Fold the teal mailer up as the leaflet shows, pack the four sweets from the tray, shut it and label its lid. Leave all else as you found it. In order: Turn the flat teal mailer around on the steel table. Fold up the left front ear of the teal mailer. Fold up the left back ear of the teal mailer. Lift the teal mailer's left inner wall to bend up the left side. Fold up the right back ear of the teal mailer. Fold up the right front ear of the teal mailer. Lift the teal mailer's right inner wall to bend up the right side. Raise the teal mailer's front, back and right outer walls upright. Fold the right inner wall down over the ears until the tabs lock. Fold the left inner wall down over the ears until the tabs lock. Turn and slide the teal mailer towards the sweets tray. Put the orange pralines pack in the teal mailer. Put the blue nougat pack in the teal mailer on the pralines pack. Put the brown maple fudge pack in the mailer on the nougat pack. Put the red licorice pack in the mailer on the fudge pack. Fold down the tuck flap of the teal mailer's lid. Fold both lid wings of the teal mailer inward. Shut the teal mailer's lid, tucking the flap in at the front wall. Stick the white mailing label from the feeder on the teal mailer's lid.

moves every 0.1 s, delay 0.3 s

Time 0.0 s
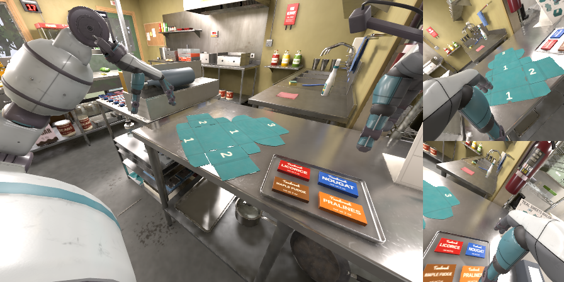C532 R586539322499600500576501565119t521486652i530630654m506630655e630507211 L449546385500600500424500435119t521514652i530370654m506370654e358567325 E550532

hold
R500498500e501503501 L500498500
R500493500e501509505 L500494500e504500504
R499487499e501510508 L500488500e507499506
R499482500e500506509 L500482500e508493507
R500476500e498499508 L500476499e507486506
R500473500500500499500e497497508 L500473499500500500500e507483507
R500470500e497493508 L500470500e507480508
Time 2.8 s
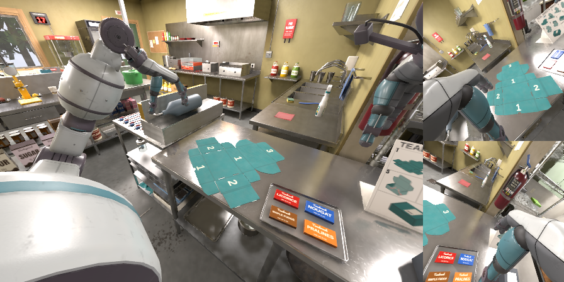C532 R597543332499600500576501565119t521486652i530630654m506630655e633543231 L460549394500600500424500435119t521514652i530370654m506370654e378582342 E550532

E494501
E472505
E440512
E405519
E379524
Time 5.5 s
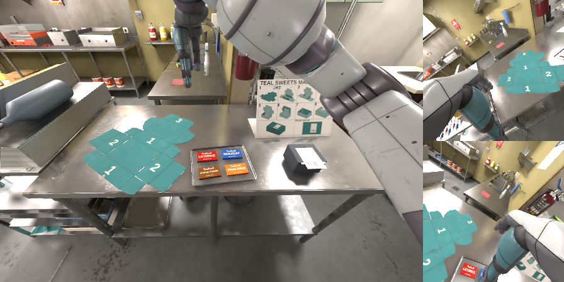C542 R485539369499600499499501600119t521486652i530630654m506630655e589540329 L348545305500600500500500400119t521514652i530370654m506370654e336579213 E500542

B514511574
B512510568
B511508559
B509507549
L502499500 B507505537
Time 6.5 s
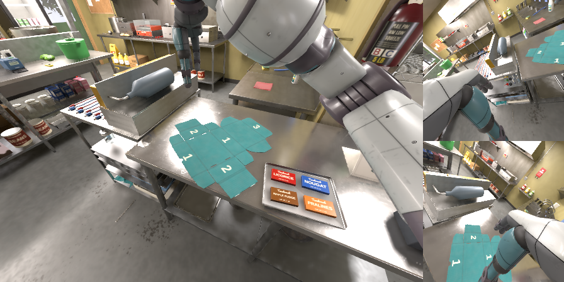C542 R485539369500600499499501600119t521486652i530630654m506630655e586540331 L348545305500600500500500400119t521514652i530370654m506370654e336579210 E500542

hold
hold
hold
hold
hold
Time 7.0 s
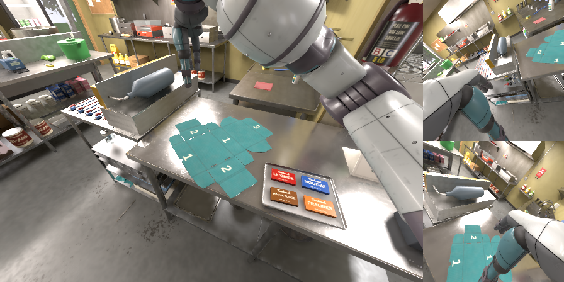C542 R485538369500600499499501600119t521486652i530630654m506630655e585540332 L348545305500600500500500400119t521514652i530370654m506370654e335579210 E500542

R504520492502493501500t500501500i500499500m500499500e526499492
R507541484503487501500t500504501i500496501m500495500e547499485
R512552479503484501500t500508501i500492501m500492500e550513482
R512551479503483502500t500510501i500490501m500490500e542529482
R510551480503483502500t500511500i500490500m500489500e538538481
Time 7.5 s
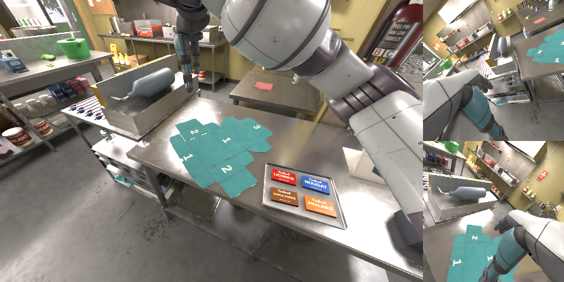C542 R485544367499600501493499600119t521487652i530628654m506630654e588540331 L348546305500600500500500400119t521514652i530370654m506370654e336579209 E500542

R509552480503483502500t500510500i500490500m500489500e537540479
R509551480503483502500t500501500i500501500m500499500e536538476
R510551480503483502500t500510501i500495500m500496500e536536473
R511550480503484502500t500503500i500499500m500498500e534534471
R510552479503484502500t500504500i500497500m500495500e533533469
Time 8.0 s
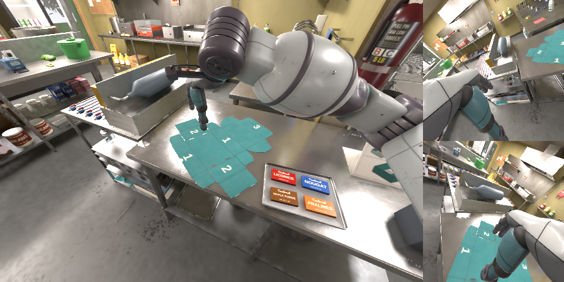C542 R490570357496600507464492593091t522502653i530613655m506614654e610552322 L348545305500600500500500400119t521514652i530370654m506370654e335579209 E500542

R509551481503483502500t500498500i500501500m500499500e532530467
R508552483503483502500t500509500i500493500m500496500e530529466
R507553486502487502500t500500499i500500499m500499500e524527469
R506553489501491501500i500498500m500499500e516527474
R504548494t500496500e508530478
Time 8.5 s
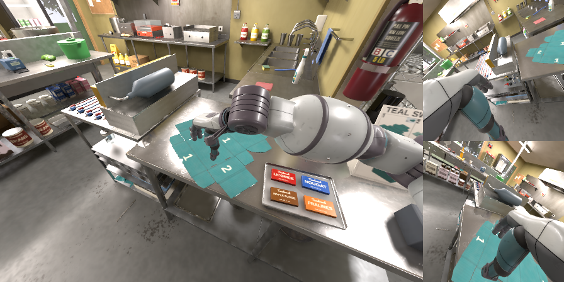C542 R495596347490599512439485577085t522506654i530612655m506611654e627570307 L348545305500600500500500400119t521514652i530370654m506370654e335579210 E500542

R502542497i500499500
R500525499
hold
hold
hold
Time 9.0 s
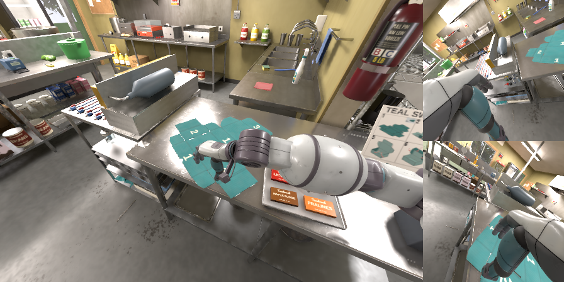C542 R497621343488599512431483570082t521507653i530609655m506610654e634584294 L348545305500600500500500400119t521514652i530370654m506370654e335579210 E500542

hold
L500501501
L500502502
L501503504500501499500
L502505506e501504504
L502507509501501498500e502507506
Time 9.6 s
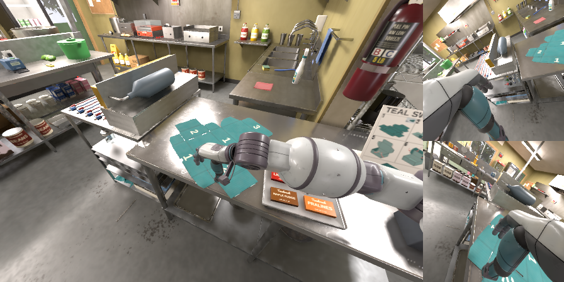C542 R497621343488599512431483570082t522507653i530609655m506610654e634586294 L348546305500600500500500400119t521514652i530370654m506370654e335579210 E500542

L503509511501502497500e502507505
L504510514501502497500e502507506
L506513516500502497500e503509509
L507514518501503496500e504511511
L508515520501504496500e505513512
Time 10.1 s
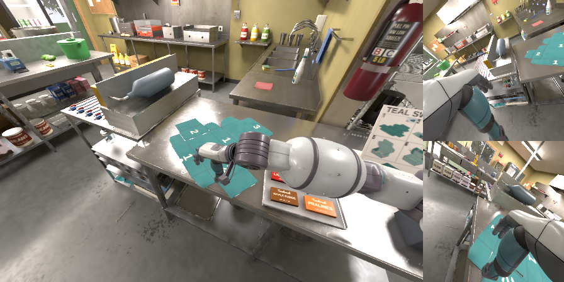C542 R497621343488599512431483570082t522507653i530609655m506610654e634586294 L350549309503600501497501400119t521514652i530370654m506370654e336580211 E500542

L510517523501504496500e505512512
L512517525502504496500e505511513
L515519527502504495500e506514515
L517520529502504495500e507515518
L520520532502505495500e508514520
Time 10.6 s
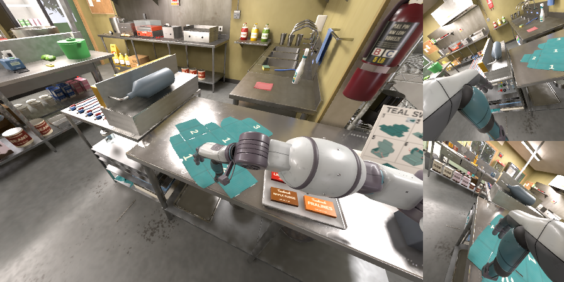C542 R497621343488599512431483570082t522507653i530609655m506610654e634586294 L354556320510600501492502400119t521514652i530370654m506370654e337586217 E500542

L523521533502506495500e509514522
L526521535502506495500e510514523
L529520536502506495500e510514525
L533519537503506495500e511513526
L537520538503507495500e512513528
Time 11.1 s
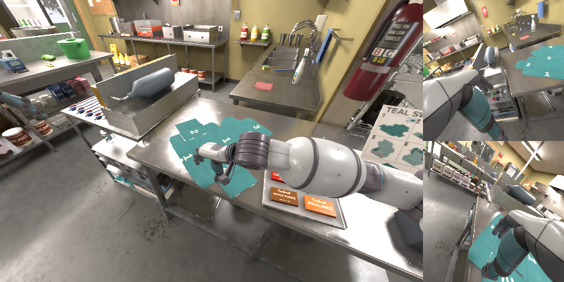C542 R497621343488599512431483570082t522507653i530609655m506610654e634586294 L364567336519598503483506402119t521514652i530370654m506370654e341592226 E500542

L539518539503507496500
L543518539503507496500
L546515538503508496500e514508531
L549515537503508497500e514506532
L551513536503508497500e514503532
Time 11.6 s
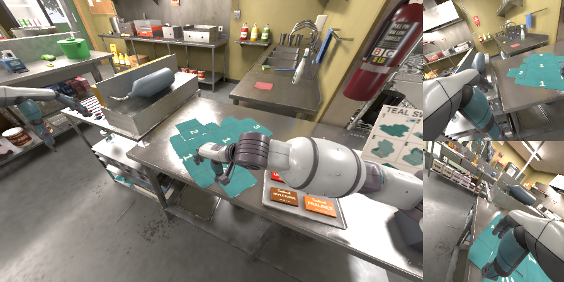C542 R497621343488599512431483570082t522507653i530609655m506610654e634586294 L383577355527596503472510405119t521514652i530370654m506370654e346597240 E500542

L553513534503508498500e514502532
L555510532504508498500e514499532
L556511530504508499500e515498532
L556509528504508500500e515495532
L555508526504508500500e515493531
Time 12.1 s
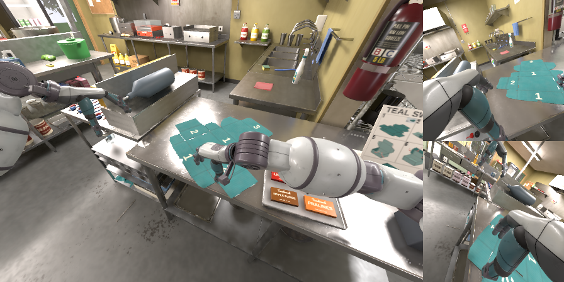C542 R497621343488599512431483570082t522507653i530609655m506610654e634585294 L409584374531595502458515410119t521514652i530370654m506370654e352598258 E500542

L554508524504508500500e514491530
L553508521504508501500e514489529
L551508519504507502500e514488528
L550506517504507502500e513487527
L547507515504506503500e513486526
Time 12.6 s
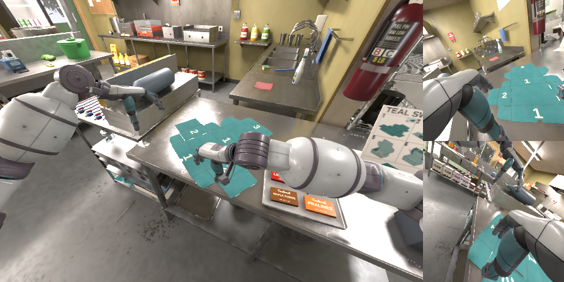C542 R497621343488599512431483570082t522507653i530609655m506610654e634586294 L437589388531595502445520419119t521514652i530370654m506370654e360595275 E500542

L543507513503506503500e512485524
L540506511504506503500e512484522
L536507510504506503500e511484520
L534506508504505503500e511484519
L530506507503504503500e510484517
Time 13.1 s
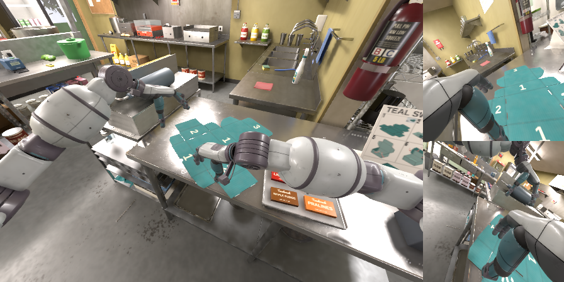C542 R497621343488599512431483570082t522507653i530609655m506610654e634585294 L461592396526597504435520427119t521514652i530370654m506370654e367587290 E500542

L526506507503504503500e509485516
L522505506503504504500e509486514
L519505505503504504500e508487512
L517503505503503503500e507487510
L514505504502502502500e505489509
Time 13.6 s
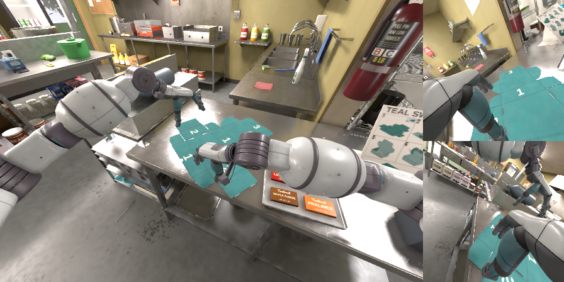C542 R497621343488599512431483570082t522507653i530609655m506610654e634585294 L477596401520598507427519434119t521514652i530370654m506370654e373579300 E500542

L512504503502502502500e504491507
L509503502502502502500e504492506
L507501502e503493504
L504502501501501501500e502496503
L502501501e501498502
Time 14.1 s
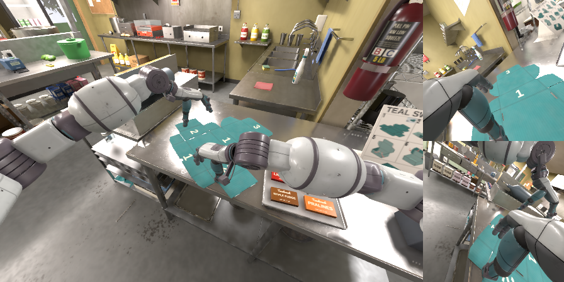C542 R497621343488599512431483570082t522507653i530609655m506610654e634586294 L484598403515598510423518439119t521514652i530370654m506370654e376573305 E500542

hold
hold
hold
L507507521t500499500i500501500m500501500
L514514542t500496501i500504501m500505500
L518519554t500492501i500507501m500508500
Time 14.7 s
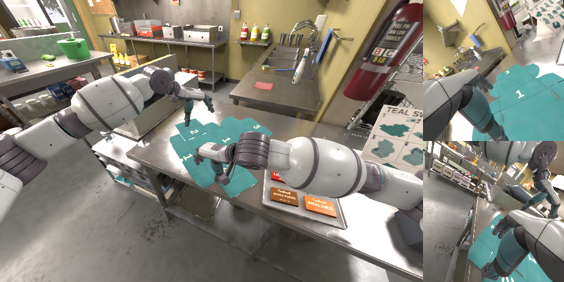C542 R497621343488599512431483570082t522507653i530609655m506610654e634586294 L486599404514598511422518440119t521514652i530370654m506370654e377570307 E500542

L518519555t500490501i500509501m500510500e546501526
L517518553t500489500i500510500m500511500e549498526
L516517552t500490500i500510500m500511500e552497525
L516518552t500499500i500499500m500501500
L516519551t500490501i500505500m500504500
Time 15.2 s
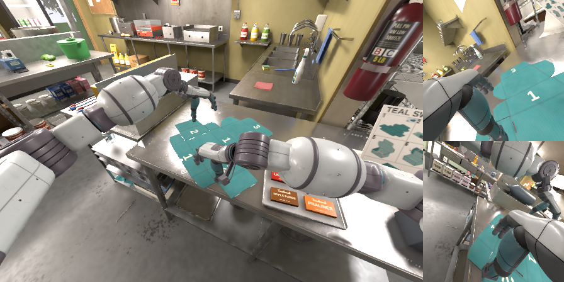C542 R497621343488599512431483570082t522507653i530609655m506610654e634586294 L492606423514599510422517440107t522506653i530378655m506378654e393572316 E500542

L513525540t500497500i500501500m500502500
L509530527501499501500t500496500i500503500m500505500
L503522513i500503500m500503500
Lt500493500i500505500m500503500
Lt499500500i500499500m500501500
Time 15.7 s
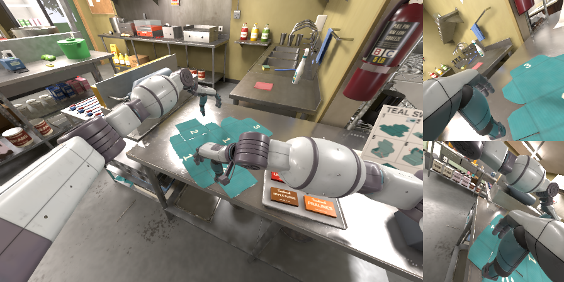C542 R497621343488599512431483570082t522507653i530609655m506610654e634586294 L499616448515598510422517440085t522493654i530388655m506387654e422571328 E500542

Lt500501500i500500499
R500503500 L500503500i500501500
R497514502 L496513499i500502500
R493525503 L491523498
R493528503 L491526497
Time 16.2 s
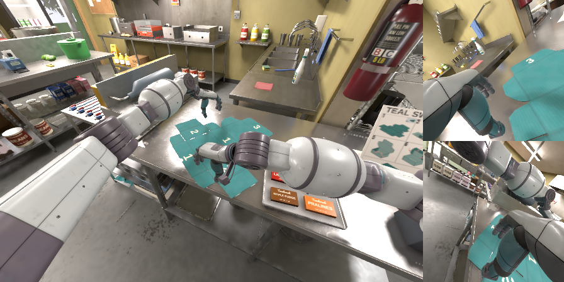C542 R497621343488599512431483570082t522507653i530609655m506610654e634586294 L500621452514599510422517440082t521492654i530389655m506391654e429572329 E500542

R496522502 L494521498
R499512501 L498511499
hold
hold
hold
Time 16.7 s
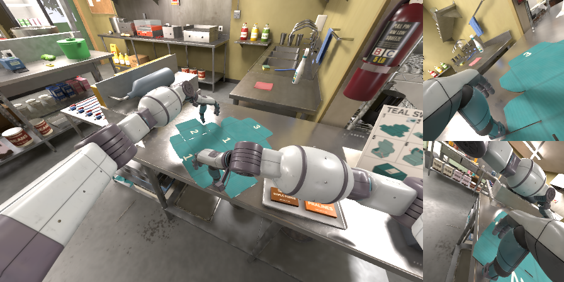C542 R495631344488599512431483570082t521506653i530609655m506610654e632591292 L497630451514598511422517440082t522493654i530391655m506391654e427577327 E500542

R501504504501500501500 L500503498
R502503506 L498503495
R506504508501497501500e507493497 L488503497500502499500e488501498
R510503510501495501500t497500500 L479502500500504499500
R514503512501494501500 L473502502500504499500t500504499
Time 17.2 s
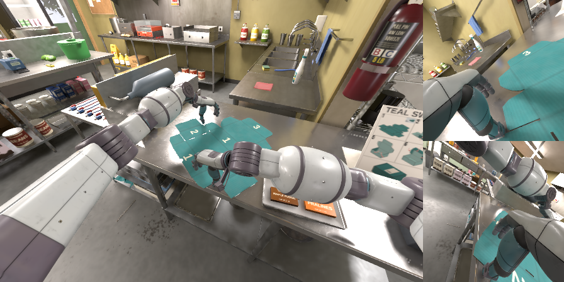C542 R495631344489599511431484570082t522507653i530609655m506610654e631591293 L497631451513599510422517440081t521493653i530391655m506391654e427578328 E500542

R514503512501493501500t495500499 L473503500500504500500
R515503512501493501500 L473503499500504500500t500504499
R515503512501493501500t494500499 L475502497500504500500t499504500
R517503512501493500500 L477502496500504500500t499505500
R517503512501493500500t495499500 L478502495500504500500
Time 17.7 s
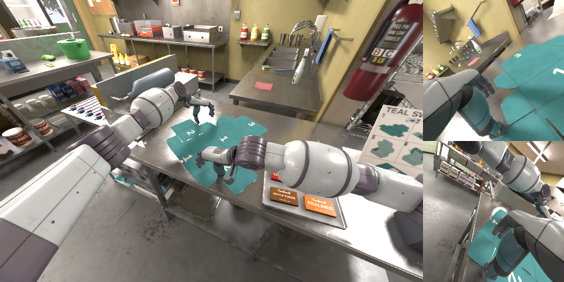C542 R499631349487599510425484565082t524507653i530609655m506610654e636586292 L488631449514599510419517444080t522491653i530391655m506391654e422577326 E500542

R518503513501493501500 L480502494500504499500
R519503513501493501500 L481502493500504499500t499503500
R519503513501493501500 L482503491500505500500
R519503514500493500500 L484503490499505500500
R519503515500493500500t497497500 L484503489499504500500e483501494
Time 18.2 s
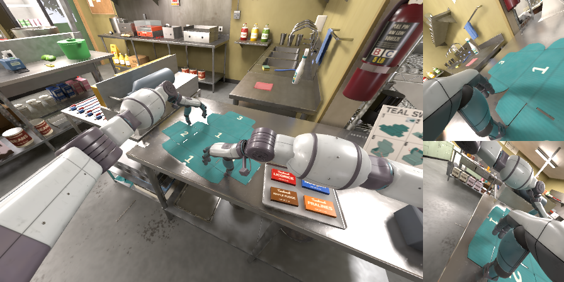C542 R507631354486599509418483555081t521508653i530609655m506610654e641580290 L476631447515599509415517450082t522494653i530391655m506391654e416578325 E500542

R518503515500493501500e506489498 L484503488500504500500
R517503515501493501500 L484502487500504499500
R517503516501493501500 L485502487500504499500
R517503515500493501500 L487503485499504499500t500502500
R517503514500493501500t498497500 L489503482499504500500
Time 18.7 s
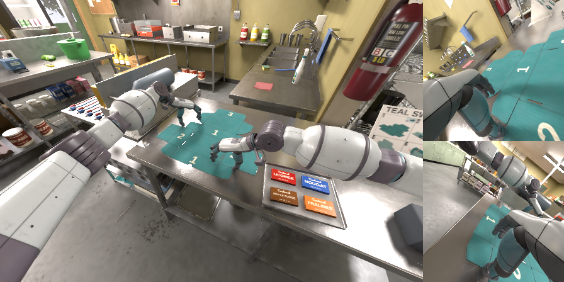C542 R516631360485599507412484545081t521508653i530609655m506610654e644573289 L468631441515599508412517456082t521494653i530391655m506391654e407579321 E500542

R517503512501493500500 L490503479500504500500
R518503511501493500500 L492503477500505499500
R520503509500493501500t498497500 L495503474499505499500
R523503508500493501500t499497500 L500503472499504499500t502502501e477506484
R525503507500492501500 L503503470500504499500
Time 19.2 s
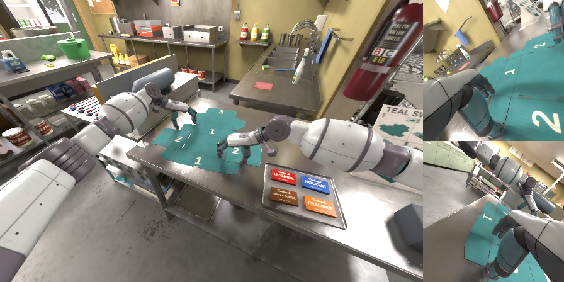C542 R524631367484599506408483534081t521507653i530609655m506610654e645572288 L462631432515599507409517462082t520493653i530391655m506391654e397582316 E500542

R524503507500493501500 L505503471499504499500
R515503504 L504503481t503500500
R507503502500498500500t499497500 L502503493499501499500t504500500
L501503499
Lt504499500
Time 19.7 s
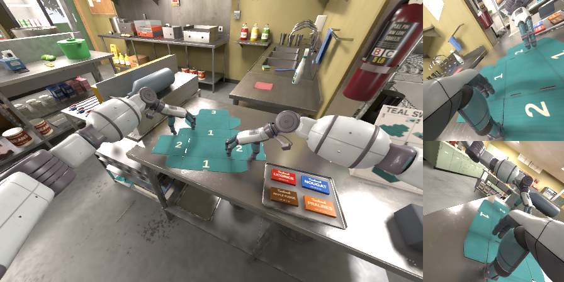C542 R535631371483599503404483523082t521507653i530609655m506610654e647572286 L461631418515599506406517469084t519495654i530391655m506391654e386585308 E500542

R500501501 L500500499
R494490503500499500500t499497499e497493507 L497486492500502500500t504498500
R485479505499497498500t499497499 L493471484499506501500
R470480507498494495500t500500499 L485470469499511504500t499499500
R459493507497492493500t501502500 L481483460499514505500t498500500
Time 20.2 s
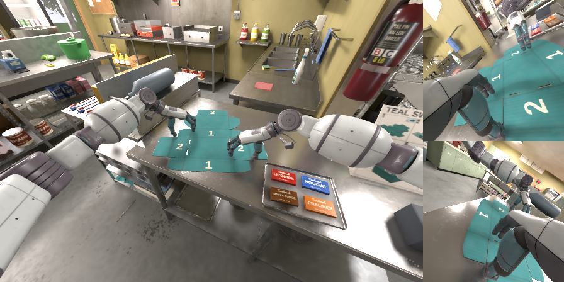C542 R536631371484599503404484521082t521507654i530609655m506610654e647572286 L462631416516599505406516470083t522494654i530391655m506391654e385586307 E500542

R455501509496491492500 L485496471498511504500e483493490
R459502510497492492500e460496539 L494499489e494495498
R470508508497494495500e468497528 Lt499500500
R483513505498496497500
R493510501 L501500499500500500500
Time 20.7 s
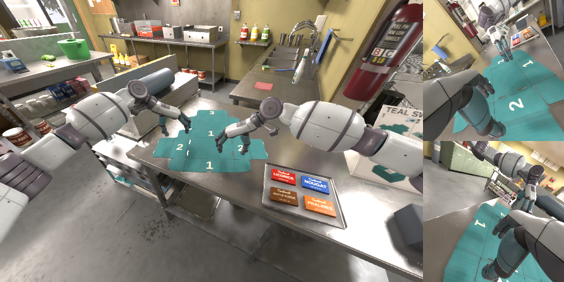C542 R521625374493600498401493511083t521506653i530609655m506610654e635570301 L455621402510599502401511486082t522493653i530391655m506391654e376581302 E500542

R497504499
hold
hold
hold
hold
